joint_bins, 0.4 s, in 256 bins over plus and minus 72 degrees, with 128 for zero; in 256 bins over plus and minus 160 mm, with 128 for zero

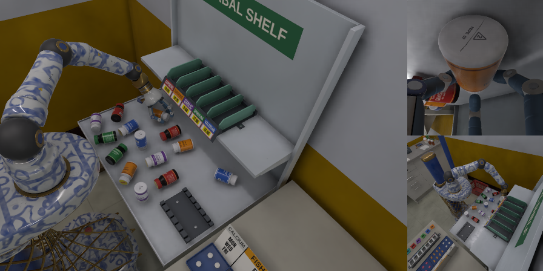R joints -59 79 -44 75 10 41 35, 598 168 777, 32 -53 -79, 95 12 30, 47, tips 0 -36 147, 32 18 147, -19 10 146. Torso joints 568. Base. Camera 142 -658 1728, 42 50 -76, 81 -59 5

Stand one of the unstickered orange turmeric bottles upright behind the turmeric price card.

128 128 128 128 128 128 128 70 128 132 127 126 127 128 128 128 128 128 128 128 128
